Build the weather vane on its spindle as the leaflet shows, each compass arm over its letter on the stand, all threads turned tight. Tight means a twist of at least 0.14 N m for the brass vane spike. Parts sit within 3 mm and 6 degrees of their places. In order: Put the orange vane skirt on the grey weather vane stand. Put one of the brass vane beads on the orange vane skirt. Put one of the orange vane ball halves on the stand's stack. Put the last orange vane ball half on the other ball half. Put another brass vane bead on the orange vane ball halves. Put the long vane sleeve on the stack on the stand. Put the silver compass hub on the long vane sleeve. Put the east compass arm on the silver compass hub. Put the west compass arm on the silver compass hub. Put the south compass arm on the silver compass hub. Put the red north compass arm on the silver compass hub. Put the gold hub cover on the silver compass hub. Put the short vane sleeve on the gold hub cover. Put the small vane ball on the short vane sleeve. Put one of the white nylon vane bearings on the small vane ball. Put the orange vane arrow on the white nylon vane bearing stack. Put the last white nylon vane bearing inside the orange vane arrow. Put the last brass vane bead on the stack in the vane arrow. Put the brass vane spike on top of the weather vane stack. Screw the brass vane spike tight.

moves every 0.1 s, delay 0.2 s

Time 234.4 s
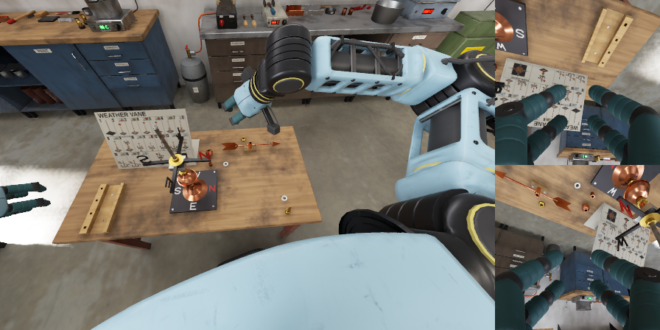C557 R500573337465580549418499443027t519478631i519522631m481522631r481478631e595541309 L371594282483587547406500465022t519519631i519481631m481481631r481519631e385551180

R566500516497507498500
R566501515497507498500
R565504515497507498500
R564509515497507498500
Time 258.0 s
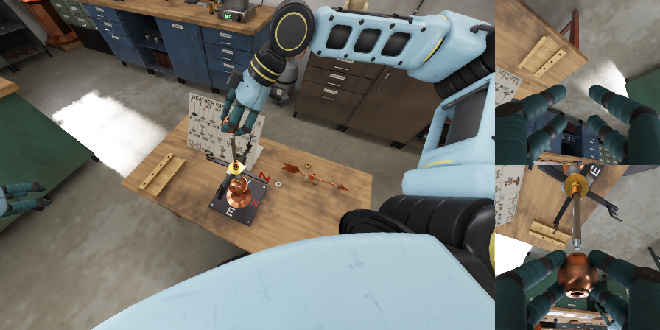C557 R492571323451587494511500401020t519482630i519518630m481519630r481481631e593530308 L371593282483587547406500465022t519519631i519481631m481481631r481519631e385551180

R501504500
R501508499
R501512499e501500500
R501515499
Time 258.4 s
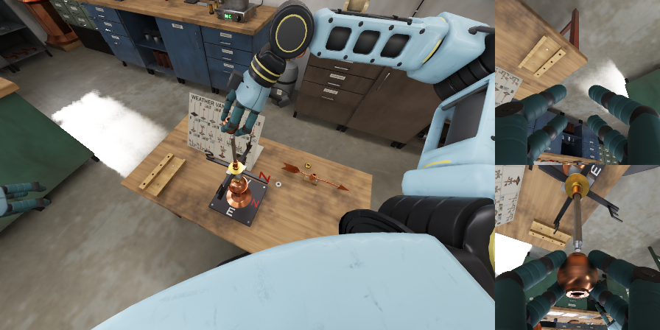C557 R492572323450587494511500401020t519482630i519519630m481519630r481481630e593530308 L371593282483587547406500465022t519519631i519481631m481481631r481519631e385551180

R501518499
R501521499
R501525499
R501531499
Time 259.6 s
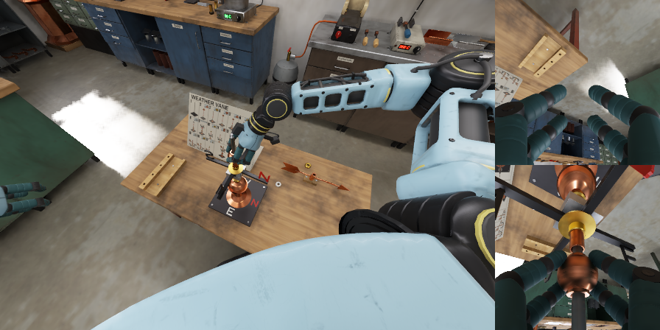C557 R492606323450587494511499401020t519482630i519519630m481519630r481482630e592540311 L371593282483587547406500465022t519519631i519481631m481481631r481519631e385551180

Rt500497500i500503500m500503500r500497500
Rt500495500i500505500m500505500r500495500
Rt499488500i500511500m500511500r500489500
Rr500489500
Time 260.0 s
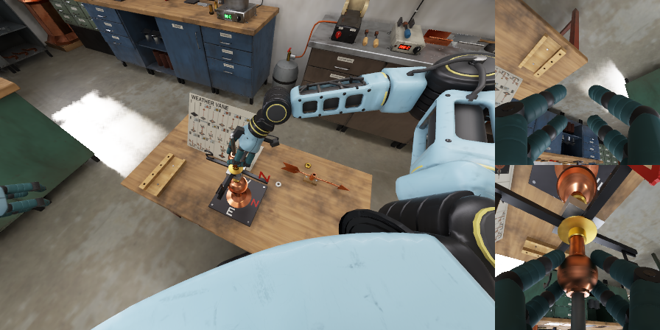C557 R492608323450587494511500401025t519480630i519521631m481521631r481479630e592541311 L371593282483587547406500465022t519519631i519481631m481481631r481519631e385551180

Rt500493500i500507500r500493500
Rm500503500
hold
hold
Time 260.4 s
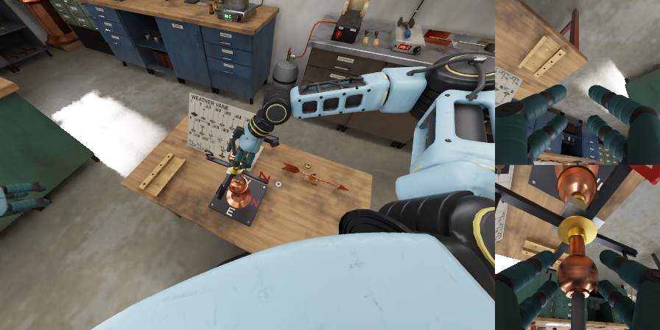C557 R492608323450587494511500401045t519469630i519531631m481531631r481469630e592541311 L371593282483587547406500465022t519519631i519481631m481481631r481519631e385551180

hold
R514493501t500504501i500496501m500496501r500504501
R528487503
R541481505501502500500t500501500i500498500m500498500r500501500
R547479506500504500500t500506499i500490498m500491498r500509498
R551479510500511499500t500501500i500499500m500499500r500501500
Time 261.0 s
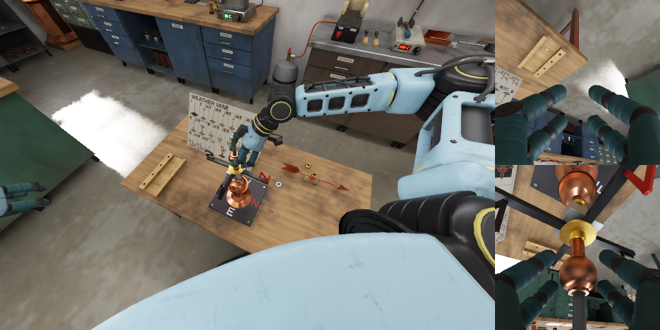C557 R496606324450587495511500401041t519472631i519529631m481529631r481471631e596541308 L371594282483587547406500465022t519519631i519481631m481481631r481519631e385551179

R554484514499518498500
R552501517500523497500
R549522517499524497500
R541541515499521497500
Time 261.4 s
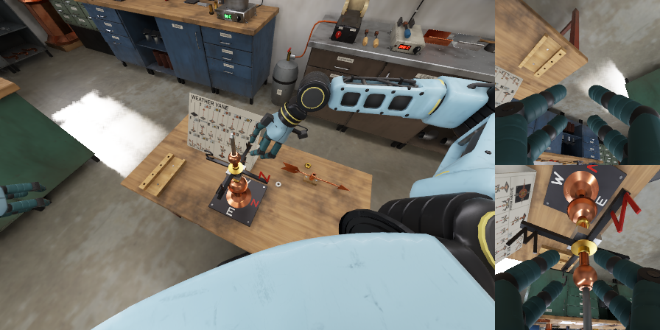C557 R513599328451587501499500400034t519474631i519525631m481525631r481475631e609543296 L371593282483587547406500465022t519519631i519481631m481481631r481519631e385551180

R533551512500517498500
R526557509500513498500
R522560507500511498500
R519562506500510499500
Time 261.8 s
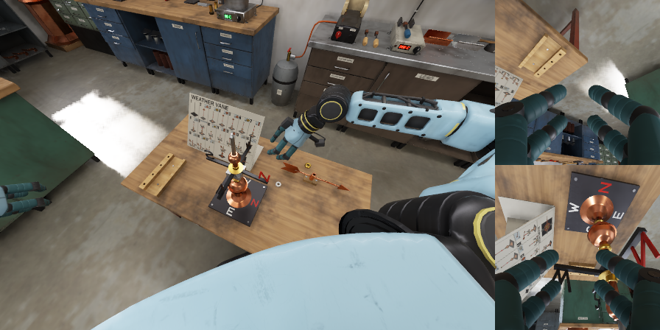C557 R528611334454588512473500404037t519473631i519527631m481526631r481473631e616548286 L371593282483587547406500465022t519519631i519481631m481481631r481519631e385551180

R517562505500509499500
R517563504500508499500
R516563504500508499500
R516563504501508499500
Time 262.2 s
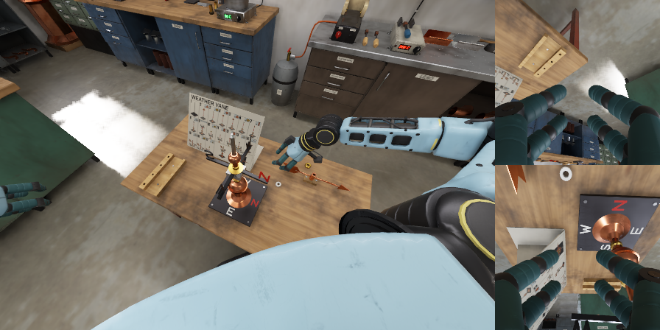C557 R535632337457589517461499408037t519473631i519527632m481527631r481473631e615551288 L371593282483587547406500465022t519519631i519481631m481481631r481519631e385551180

R515562504501508499500
R515562504500508499500
R515560504500507499500
R513552503500506499500
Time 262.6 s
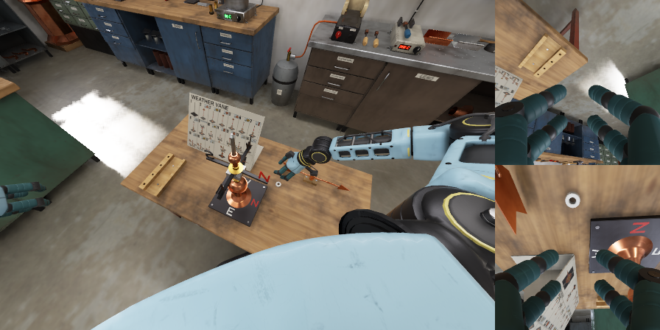C557 R540655339460589521453500412037t519473631i519527632m481527631r481473631e610556295 L371593282483587547406500465022t519519631i519481631m481481631r481519631e385551180

R510540502500505499500
R506524501
R503510500
hold
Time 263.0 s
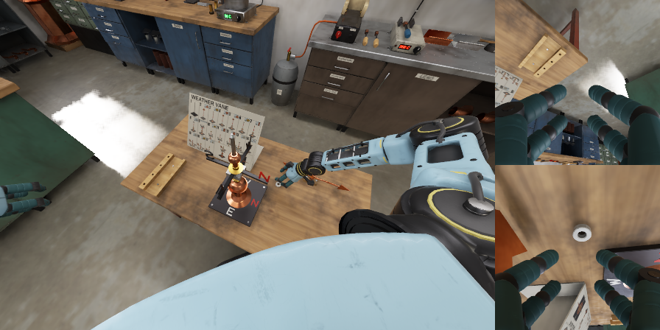C557 R545674340463590523446499416037t519473631i519527632m481527631r481473631e603564300 L371593282483587547406500465022t519519631i519481631m481481631r481519631e385551180

hold
hold
R499503500504500505500
R496506499508500511500
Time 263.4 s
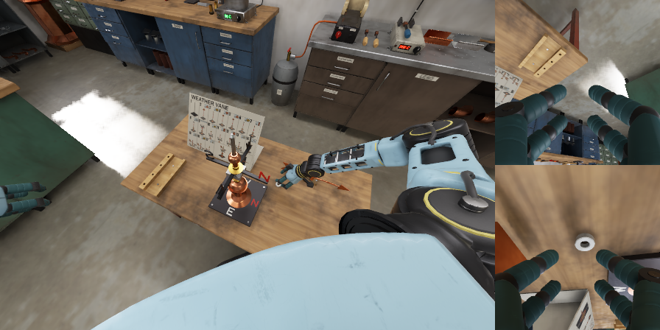C557 R545677341463590524445500416037t519473631i519527632m481527631r481473631e602566300 L371593282483587547406500465022t519519631i519481631m481481631r481519631e385551180

R495509498511500517500
R496509497513500519500
R498510498514500520500
R499511498514501520500
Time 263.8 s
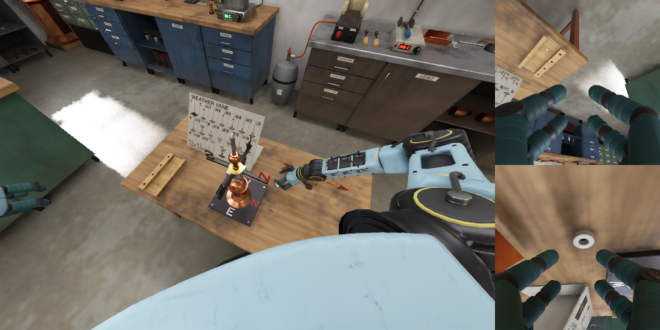C557 R544679341454583530445500416037t519473631i519527631m481527631r481473631e604571296 L371593282483587547406500465022t519519631i519481631m481481631r481519631e385551180

R499512499512501518500
R499513499510501515500t500501500i500498500m500498500r500501500
R498513500507501509500t500503499i500494499m500495499r500505499
R498513500504501505500t500505500i500494500m500495500r500505500
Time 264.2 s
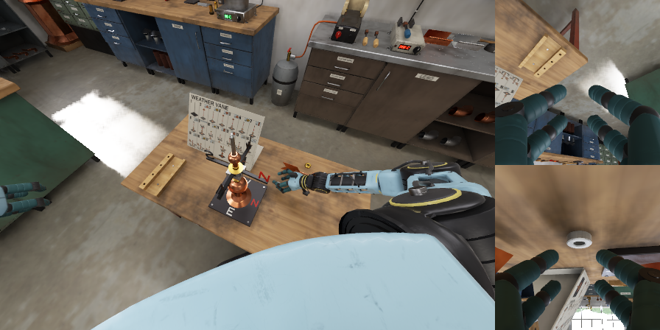C557 R542682341436565541445500416037t519473631i519527632m481527631r481473631e605583286 L371593282483587547406500465022t519519631i519481631m481481631r481519631e385551180

Rt500505500i500494500m500494500r500505500
Rt500504500i500496500r500504500
R500503499t500501500i500497499m500497499r500502500
Rt500503499i500494498m500496498r500504499
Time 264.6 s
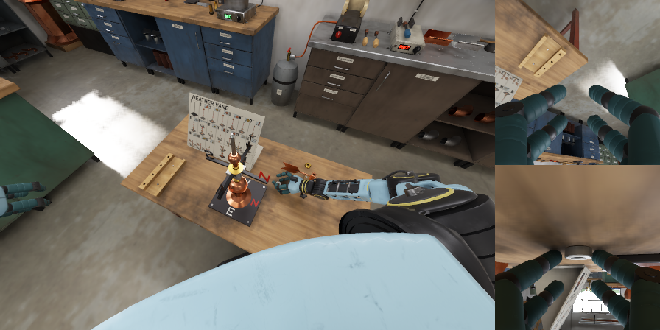C557 R541686341431556546445500417029t519477631i519522631m481522631r481478631e601589284 L371593282483587547406500465022t519519631i519481631m481481631r481519631e385551180

Rt500503499m500496499
hold
Ri500495499
hold
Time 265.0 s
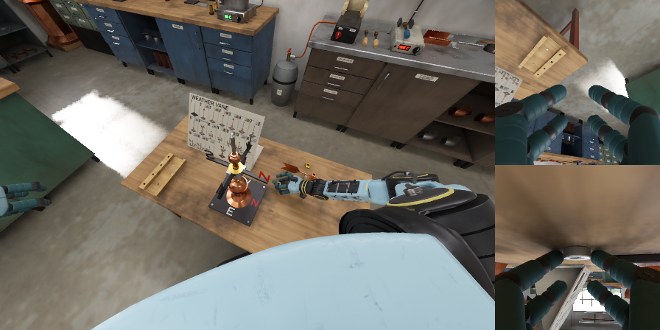C557 R541686341431556546445500417025t518479631i519521631m481518630r481481630e601590284 L371593282483587547406500465022t519519631i519481631m481481631r481519631e385551180

hold
R500488500
R499474500501499499500
R495458500501496500500t500502500r500501500
R491449498500491500500
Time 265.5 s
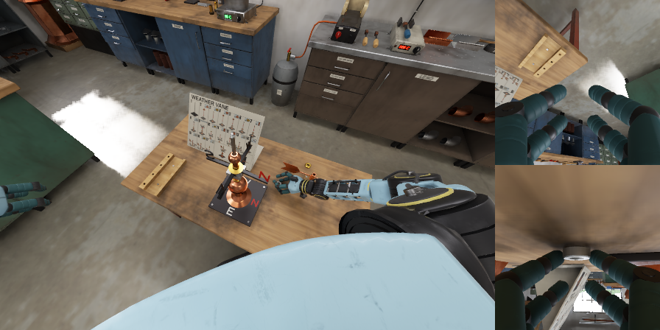C557 R541684341431557546445500417023t519479630i519519630m481516630r481482630e602589284 L371593282483587547406500465022t519519631i519481631m481481631r481519631e385551180

R487443497500487500500
R484439497500484500500t500503500
R482438498500482501500
R482437498500481501500
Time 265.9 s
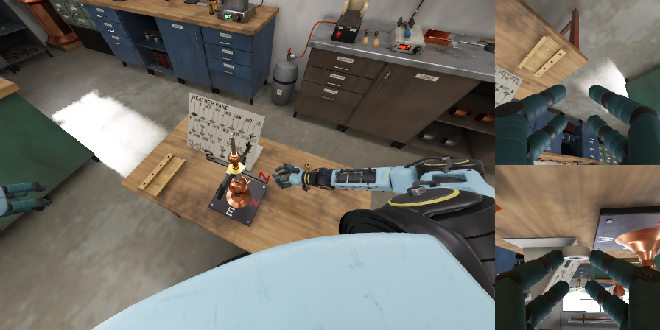C557 R537666340427557538454501411023t519480631i519519630m481516630r481483630e609577285 L371593282483587547406500465022t519519631i519481631m481481631r481519631e385551180

R482437497500481501500
R482436497500482501500
R482436497499481501500
R482437497499481500500
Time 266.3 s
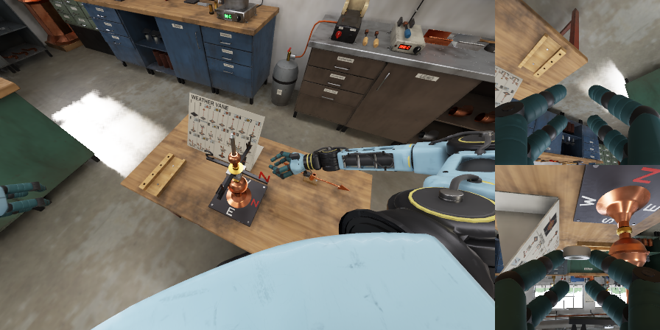C557 R530644339420556522474501403022t519480631i519519631m481516630r481483630e613561288 L371593282483587547406500465022t519519631i519481631m481481631r481519631e385551180

R482438497499481499500
R482437497500481499500
R482437497500482500500
R482437497500482500500e494490512
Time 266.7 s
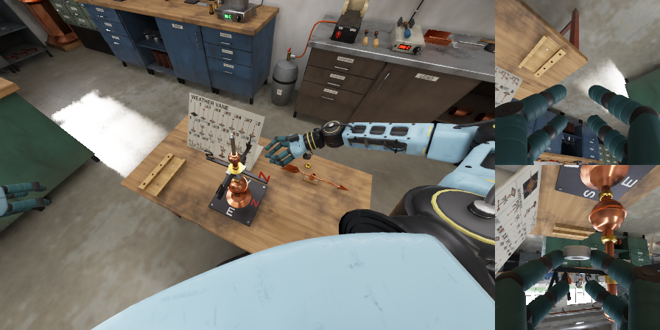C557 R523621338418557503497501400022t519480631i519519631m481516630r481483630e615554288 L371593282483587547406500465022t519519631i519481631m481481631r481519631e385551180

R482437497499481500500e491488516
R481436497499481500500
R480436497500481501500
R478437495500481501500
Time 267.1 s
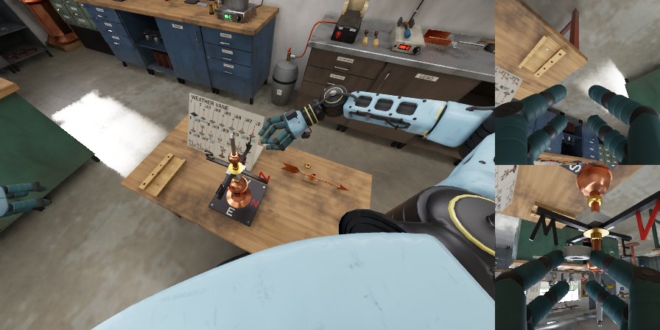C557 R517599337419557485519500402022t519480631i519519631m481516630r481483630e613550291 L371594282483587547406500465022t519519631i519481631m481481631r481519631e385551180

R472443489500481500500
R465451482500481500500
R457465474500482500500e468487529
R454480470500484501500e468489526
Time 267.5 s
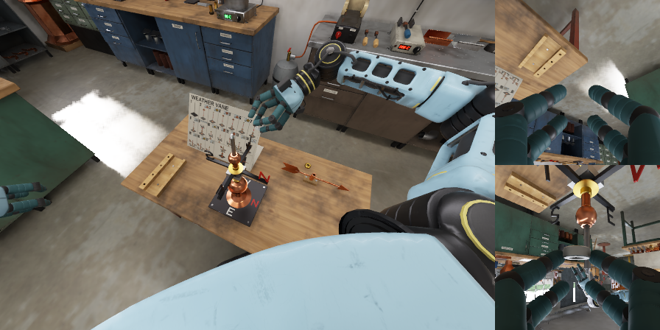C557 R508578334425557467541500409022t519480631i519519631m481516630r481483630e607546299 L371594282483587547406500465022t519519631i519481631m481481631r481519631e385551180

R460492471499487501500
R470498477499491501500
R483501485
hold
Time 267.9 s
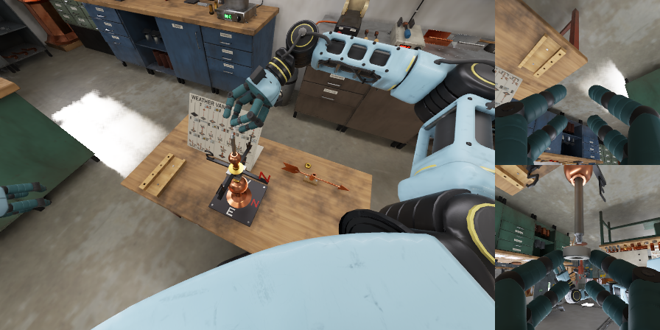C557 R493571324433557453557500418022t519480631i519519631m481516630r481483630e596542308 L371594282483587547406500465022t519519631i519481631m481481631r481519631e385551180

hold
hold
hold
R502504500
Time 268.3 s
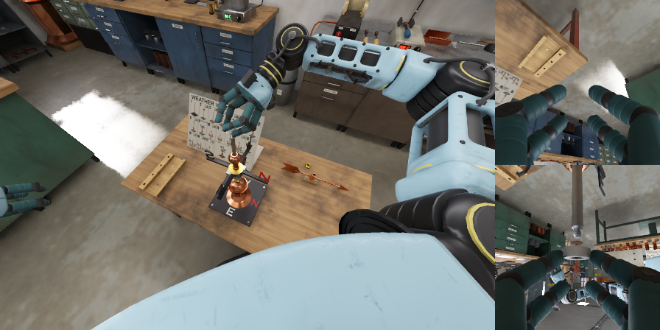C557 R490571322434557451559500420022t519480631i519519631m481516630r481483630e593542310 L371594282483587547406500465022t519519631i519481631m481481631r481519631e385551180

R502509499
R503513499
R502514499
R502516499
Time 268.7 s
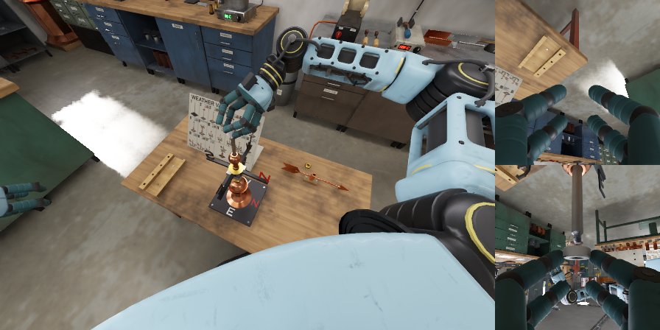C557 R490573322434556451559500419022t519480631i519519631m481516630r481483630e593543310 L371594282483587547406500465022t519519631i519481631m481481631r481519631e385551180

R501520499
R501527500501500500500
R501535500
R501539499
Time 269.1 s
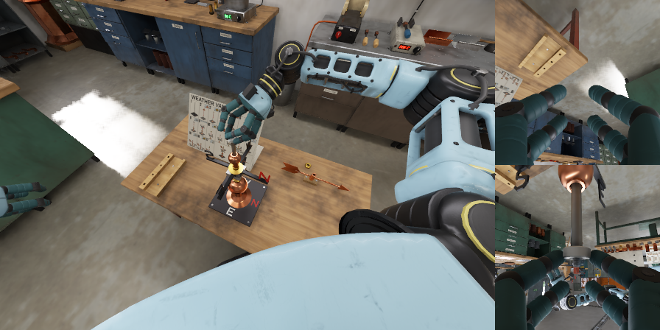C557 R490580322434556451559500420022t519480631i519519631m481516630r481483630e593545310 L371594282483587547406500465022t519519631i519481631m481481631r481519631e385551180

R501539499
R501531499
R501520499t500502499i500497500
R501510499t500501500i500499500
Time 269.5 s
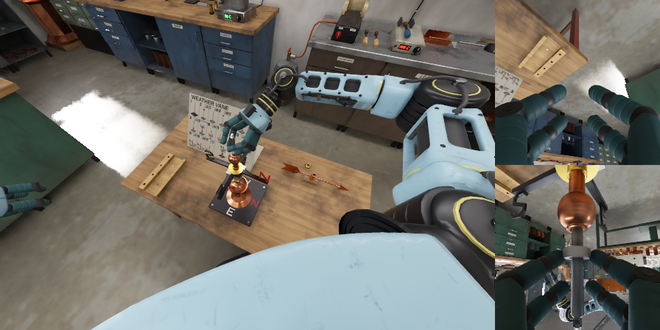C557 R490594322434556451560500420022t519480631i519519631m481516630r481483630e593550311 L371594282483587547406500465022t519519631i519481631m481481631r481519631e385551180

R501503499t500499500i500501500m500501500r500499500
Rt500496500i500503499m500504500r500496500
Rt500494500i500505500m500506500r500494500
Rt500494500i500507500m500509501r500493501
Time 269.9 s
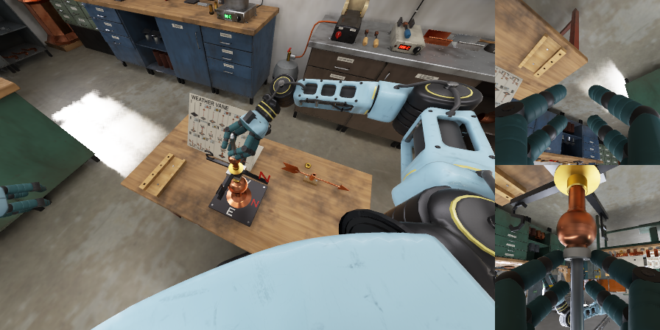C557 R490597322434557451559500420024t519480631i519520631m481516630r481483630e592552311 L371594282483587547406500465022t519519631i519481631m481481631r481519631e385551180

Ri500505501r500494501
Ri500503500r500495501
Ri500501500m500503500
Rm500502500
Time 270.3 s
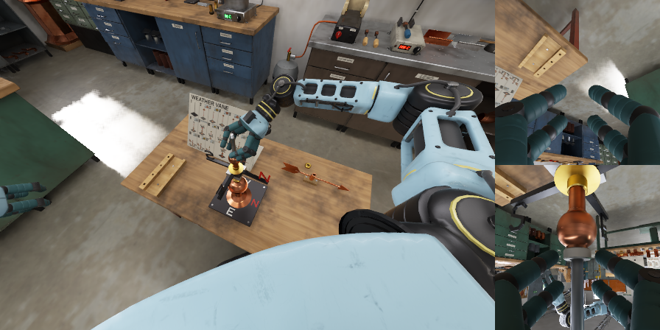C557 R490597322434557451559500420036t519473631i519526631m481524631r481476631e592552311 L371594282483587547406500465022t519519631i519481631m481481631r481519631e385551180

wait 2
R512493508t500502500i500497500m500497500r500503500
R524487516t500503499i500496499m500495499r500505499
R537484523t500502500i500498500m500498500r500503500e513492492
R544487524t500503499i500496499m500496499r500504499
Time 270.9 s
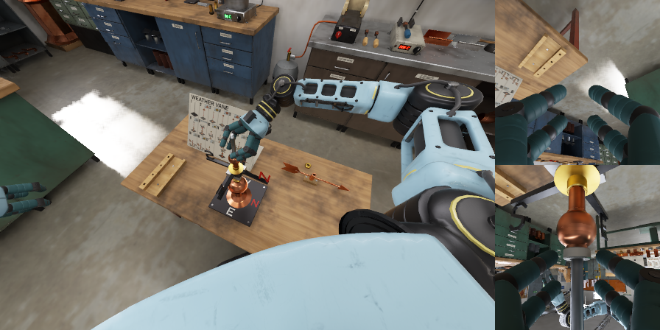C557 R493596324434557451559500419035t519474631i519525631m481525631r481475631e594551310 L371594282483587547406500465022t519519631i519481631m481481631r481519631e385551180

R552498521t500501500i500498500m500498500r500502500
R557511517t500502500i500496500m500496500r500503500
R561521513t500500501i500501501m500502501r500498501
R562526511
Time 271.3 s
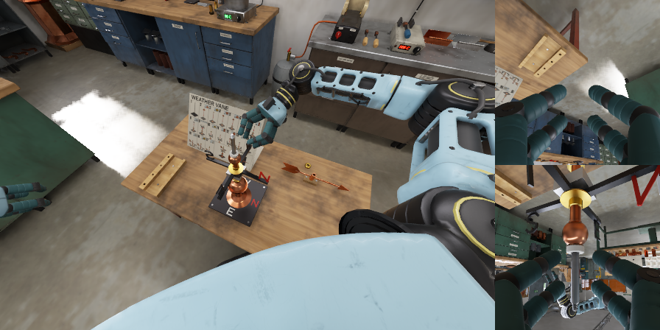C557 R506593331433557452559501419029t519476630i519522630m481522630r481478630e599550306 L371594282483587547406500465022t519519631i519481631m481481631r481519631e385551180

R562527511500499499500
R561527511
R561527511r500499500
R561528510
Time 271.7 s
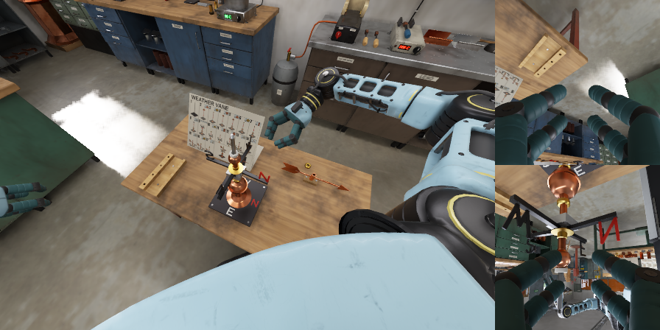C557 R527601336433556452559501419030t519476631i519523631m481523631r481477631e605552300 L371594282483587547406500465022t519519631i519481631m481481631r481519631e385551180

R561528510
R559527510e496506504
R551523508e494505506
R540518506
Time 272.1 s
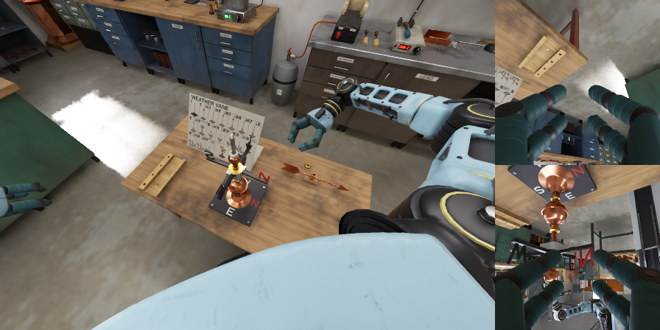C557 R549610340433556451559500419030t519476631i519523631m481524631r481476631e607554298 L371594282483587547406500465022t519519631i519481631m481481631r481519631e385551180

R524511503
hold
hold
hold
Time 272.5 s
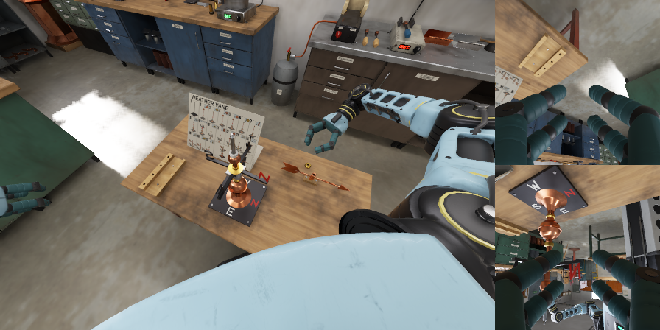C557 R564617343433556451559500419030t519476631i519523631m481524631r481476631e605556300 L371593282483587547406500465022t519519631i519481631m481481631r481519631e385551180

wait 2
R500499499 L500499499
R500494499e499495501 L500495499e500494501
R500486499e499487501 L500487499e500486501
R500477499e499478501 L500477498e500477500
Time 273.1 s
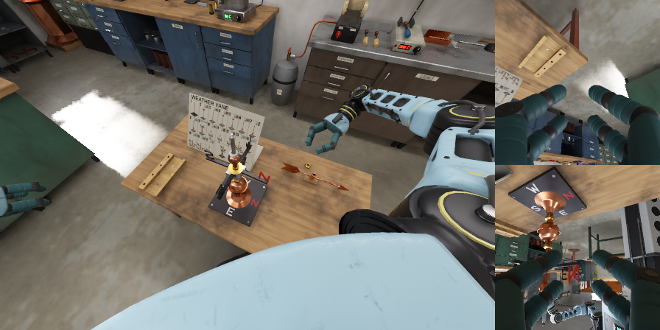C557 R565618343434557451560500420030t519476631i519523631m481524631r481476631e605556300 L371593282483587547406500465022t519519631i519481631m481481631r481519631e385551180

R501471498e500473500 L500470498e500473501
R501468499e501471500 L501467499e500472502
R500470499e501473500 L501469499e500474502
R500474499e500477500 L501475499e499477501
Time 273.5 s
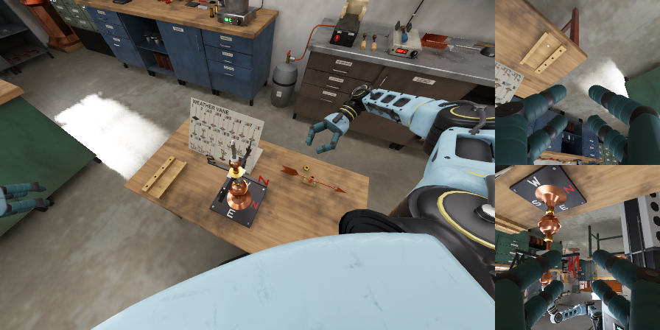C557 R565617343434557451560500420030t519476631i519523631m481524631r481476631e605557300 L371593282483587547406500465022t519519631i519481631m481481631r481519631e385553179

R500479499e499479501 L500480499e500478501
R500486499e497483502 L500486499e500480500
hold
L500498499
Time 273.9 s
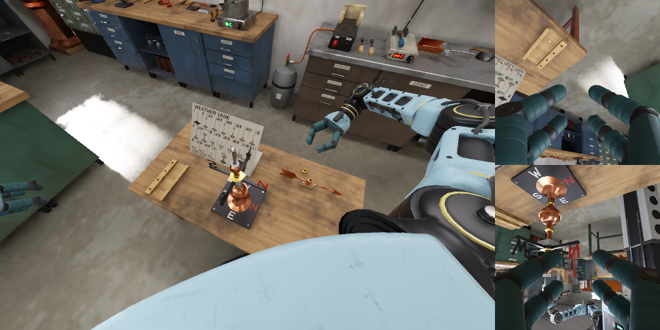C557 R565616344434557451560500420030t519476631i519523631m481524631r481476631e605556300 L371592282483587547406500465022t519519631i519481631m481481631r481519631e385552180

hold
hold
hold
hold
R498500500501502500500
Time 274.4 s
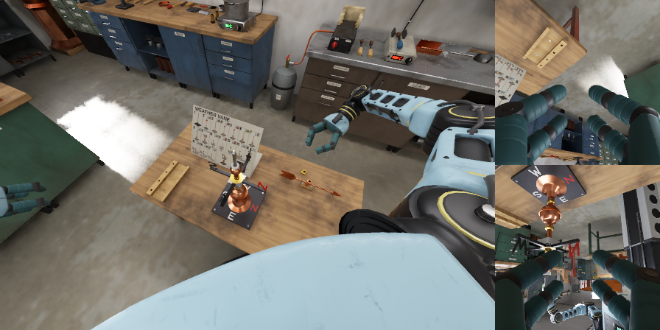C557 R565618344434557451560500420030t519476631i519523631m481524631r481476631e605556300 L371594282483587547406500465022t519519631i519481631m481481631r481519631e385551180

R493502503502505501500
R486504509503510503500
R479506515504516504500
R473506522505523506500
R469506529506530507500
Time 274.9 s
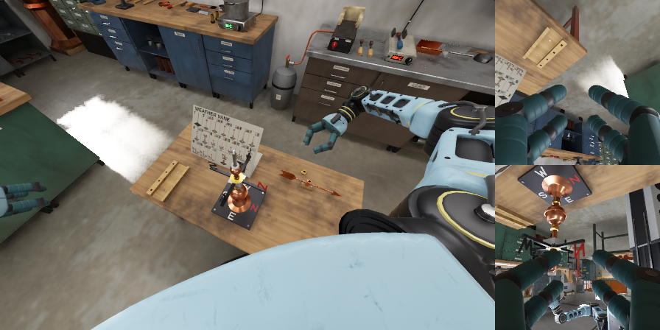C557 R562619345431557456555502417030t519476631i519523631m481524631r481476631e605556300 L371593282483587547406500465022t519519631i519481631m481481631r481519631e385551180

R469504535505536507500
R474502540502542508500
R482501543498548508500
R493503543494553508500
